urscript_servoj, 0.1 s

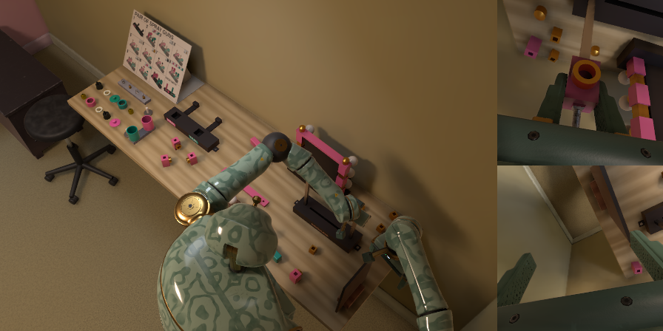R joints 104 37 -85 105 142 -122 112, 439 -152 379, 0 0 -100, 1 100 0, 110. L joints 105 13 -125 90 84 -72 125, 572 92 211, 52 14 -84, -25 97 1, 30. Torso joints 394. Base. Camera -148 -425 1641, 29 51 -81, 84 -53 -3
servoj([1.8177, 0.6472, -1.4824, 1.8340, 2.4854, -2.1318, 1.9502]) # right
rq_move(0) # right
servoj([1.8336, 0.2238, -2.1772, 1.5758, 1.4728, -1.2629, 2.1757]) # left
rq_move(184) # left
set_torso([0.394])
set_base([0.000, 0.000, 0.0000])

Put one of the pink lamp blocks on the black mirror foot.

servoj([1.8161, 0.6458, -1.4826, 1.8320, 2.4840, -2.1318, 1.9493]) # right
servoj([1.7694, 0.2147, -2.1865, 1.6165, 1.2775, -1.3473, 2.3598]) # left
rq_move(195) # left
set_base([0.000, 0.000, 0.0001])
